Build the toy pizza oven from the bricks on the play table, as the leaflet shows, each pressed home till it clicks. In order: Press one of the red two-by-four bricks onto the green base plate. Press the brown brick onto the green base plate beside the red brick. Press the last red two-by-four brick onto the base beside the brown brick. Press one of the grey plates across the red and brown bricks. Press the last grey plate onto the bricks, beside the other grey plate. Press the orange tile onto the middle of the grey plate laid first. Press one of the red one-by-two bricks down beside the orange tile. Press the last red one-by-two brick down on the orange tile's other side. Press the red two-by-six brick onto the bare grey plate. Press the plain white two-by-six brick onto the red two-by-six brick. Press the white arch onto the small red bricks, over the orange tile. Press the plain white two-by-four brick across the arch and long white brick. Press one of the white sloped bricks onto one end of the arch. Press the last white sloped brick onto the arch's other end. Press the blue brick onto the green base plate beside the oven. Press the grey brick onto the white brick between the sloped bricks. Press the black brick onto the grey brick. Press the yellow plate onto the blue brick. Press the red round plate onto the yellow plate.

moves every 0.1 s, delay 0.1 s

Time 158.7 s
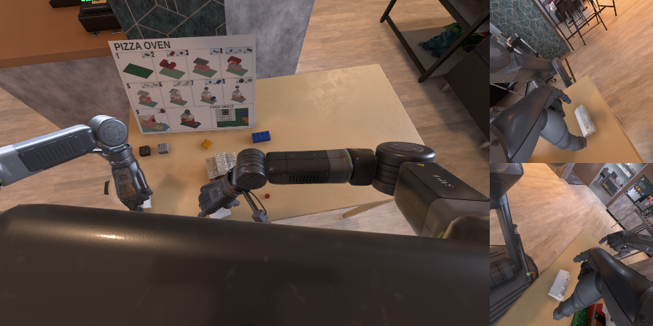C566 R484659283501600500406500466072t515488623i515606624m506544574r490540566l479539559e582600291 L424658295500600500478500598051t515498625i515408626m506457574r490460566l479461559e376577270 E505566

hold
R501502500t500508502i500492502
R500510500t500512502i500486502
R499517499500501501500t500514501i500484501
R499518499t500510500i500488500
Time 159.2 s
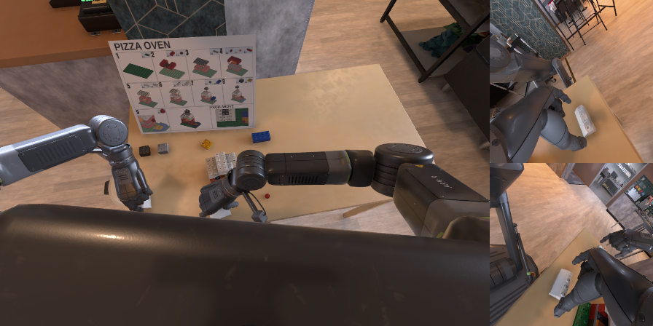C566 R483662283500600500406500466060t515495624i516595626m506544574r490540566l479539559e582601291 L424658295500600500478500598051t515498625i515408626m506457574r490460566l479461559e376577270 E505566

R500515500i500489500
R501508500i500489500
Rt499502498i499495500
Rt499508500i499496500
Rt500508500i500493499
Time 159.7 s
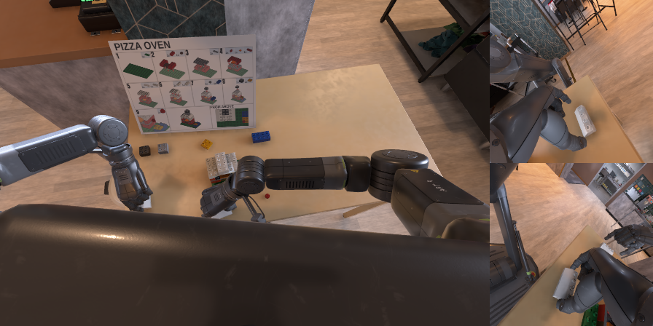C566 R483667283500600500406500466044t515504624i515581626m506544574r490540566l479539559e581603289 L424658295500600500478500598051t515498625i515408626m506457574r490460566l479461559e376577270 E505566

Rt501520499i502477496m500500497r500500497l500500498
Rt503533495i505464490l501500497
R501495500t503537494i505464489m500500497r500500497
R501490500t503539493i505462488m500500497r500500497l501501497
R501485501m500500497r500500497
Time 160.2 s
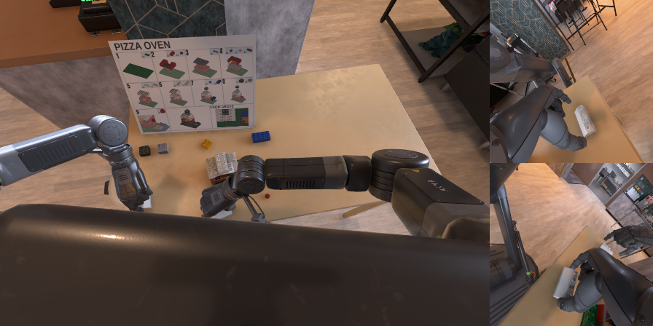C566 R483666283500600500406500466040t515506625i518578625m506544571r490540563l479539557e581603289 L424658295500600500478500598051t515498625i515408626m506457574r490460566l479461559e376577270 E505566

R500483500m500500497r500500497l500500498
R501488500t508539492i494463487m500500497r500500497l500500498
R501495500t511539493i492463487m500500497l500500498
Rt513538493m500500497r500501497l500501498
hold
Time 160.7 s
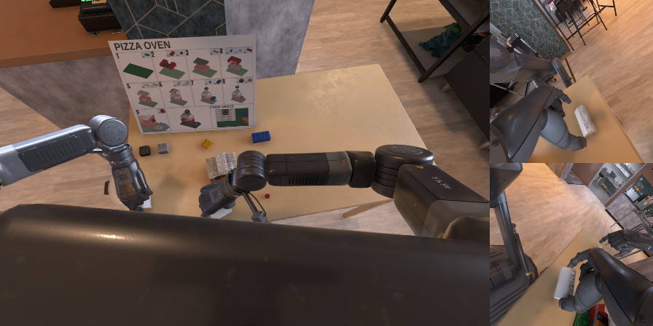C566 R483660283500600500406500466040t515506625i522578626m506544565r490540558l479540553e582601290 L424658295500600500478500598051t515498625i515408626m506457574r490460566l479461559e376577270 E505566

R500497501500501500500t508540492m500501498l500501498
R500489504500506500500m500501498r499501499
R499481508501512500500
R498477512501520500500
R497476515501526501500t502540492r500502499l500501500
